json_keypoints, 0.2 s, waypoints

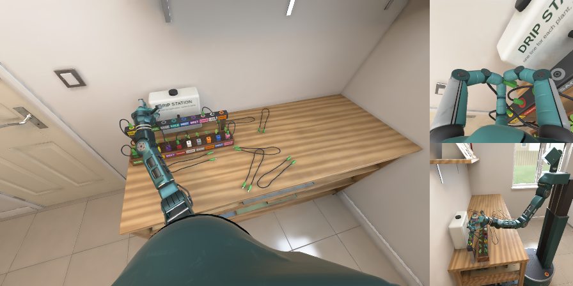R 761 170 266, 98 2 -21, -21 -2 -98, 7, tips 0 -8 133, 12 7 139, -12 7 139. Base. Camera 105 -18 709, 62 -15 -77, -24 -97 0
{"arm": {"points": [644.0, 168.1, 291.2, 764.1, 170.8, 279.1, 758.5, 170.2, 252.9], "thumb": [0.0, -7.9, 132.9], "index": [11.6, 6.7, 139.4], "middle": [-11.9, 6.9, 139.4]}, "base": [0.0, 0.0, 0.000]}

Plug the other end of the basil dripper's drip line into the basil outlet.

{"arm": {"points": [671.7, 160.3, 285.6, 789.4, 161.7, 260.3, 783.6, 161.8, 241.1], "thumb": [0.0, -0.9, 127.9], "index": [-9.5, -5.3, 120.5], "middle": [8.4, -4.5, 120.8]}, "base": [-0.1, 0.0, 0.000]}
